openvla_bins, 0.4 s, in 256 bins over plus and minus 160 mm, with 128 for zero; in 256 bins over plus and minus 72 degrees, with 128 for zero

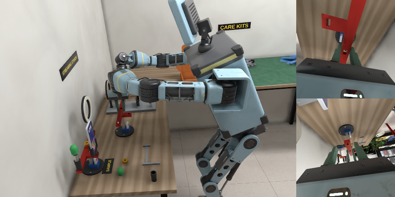R -166 -63 1628, 6 98 -21, 100 -7 -5, 52. L -160 61 1480, 9 88 47, -100 7 5, 26. Base. Camera 1703, -9 -88 -47

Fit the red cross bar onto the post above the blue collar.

128 128 128 128 128 128 121 128 133 131 128 128 128 1 128 128 128
